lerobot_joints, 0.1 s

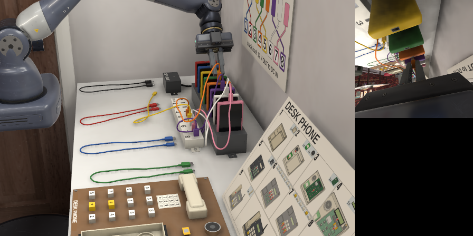R joints -5 61 50 -46 79 -71, 666 -103 983, 0 -70 -71, 100 -1 1, 11. Torso joints 531. Base. Camera 312 -1496 1535, 14 88 -44, 99 -17 -1
{"j1.pos": -5.0, "j2.pos": 60.9, "j3.pos": 49.9, "j4.pos": -45.6, "j5.pos": 78.8, "j6.pos": -70.9, "grip.pos": 10, "t1.pos": 531.5, "forward.pos": 0.0, "left.pos": 0.0, "turn_left.pos": 0.0}

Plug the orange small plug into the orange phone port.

{"j1.pos": -5.0, "j2.pos": 60.9, "j3.pos": 50.2, "j4.pos": -45.7, "j5.pos": 78.6, "j6.pos": -70.6, "grip.pos": 0, "t1.pos": 531.5, "forward.pos": 0.0, "left.pos": 0.1, "turn_left.pos": 0.0}
